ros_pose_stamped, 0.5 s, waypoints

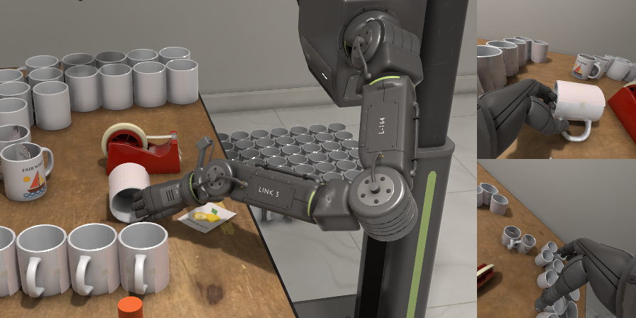R 535 -193 1153, 0 0 -100, 100 0 0, 81, tips 13 -10 103, 18 89 104, 3 90 105, -11 90 102, -24 88 86. L 489 140 849, 14 -77 -62, -98 -21 4, 30, tips 13 -18 105, 18 -61 106, 4 -60 105, -10 -61 102, -23 -63 92. Camera 629 1444 1654, -20 -85 -48, -98 22 2
right_pose: {position: {x: 0.5353, y: -0.1927, z: 1.1529}, orientation: {x: -0.708, y: -0.707, z: 0.001, w: 0.000}}
right_gripper: {position: 0.0806}
right_thumb: {thumb_x: 0.0125, thumb_y: -0.0103, thumb_z: 0.1033}
right_index: {index_x: 0.0178, index_y: 0.0890, index_z: 0.1043}
right_middle: {middle_x: 0.0033, middle_y: 0.0896, middle_z: 0.1053}
right_ring: {ring_x: -0.0106, ring_y: 0.0899, ring_z: 0.1022}
right_little: {little_x: -0.0237, little_y: 0.0878, little_z: 0.0858}
left_pose: {position: {x: 0.4894, y: 0.1396, z: 0.8487}, orientation: {x: 0.705, y: -0.559, z: 0.329, w: 0.286}}
left_gripper: {position: 0.0299}
left_thumb: {thumb_x: 0.0127, thumb_y: -0.0181, thumb_z: 0.1046}
left_index: {index_x: 0.0176, index_y: -0.0609, index_z: 0.1056}
left_middle: {middle_x: 0.0035, middle_y: -0.0602, middle_z: 0.1053}
left_ring: {ring_x: -0.0104, ring_y: -0.0613, ring_z: 0.1022}
left_little: {little_x: -0.0232, little_y: -0.0631, little_z: 0.0917}

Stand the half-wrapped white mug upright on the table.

right_pose: {position: {x: 0.5351, y: -0.1920, z: 1.1530}, orientation: {x: -0.708, y: -0.707, z: 0.000, w: 0.001}}
left_pose: {position: {x: 0.4886, y: 0.1228, z: 0.8428}, orientation: {x: 0.704, y: -0.562, z: 0.326, w: 0.287}}
left_gripper: {position: 0.0292}
left_index: {index_x: 0.0176, index_y: -0.0608, index_z: 0.1056}
left_middle: {middle_x: 0.0035, middle_y: -0.0608, middle_z: 0.1053}
left_ring: {ring_x: -0.0105, ring_y: -0.0612, ring_z: 0.1022}
left_little: {little_x: -0.0231, little_y: -0.0630, little_z: 0.0917}
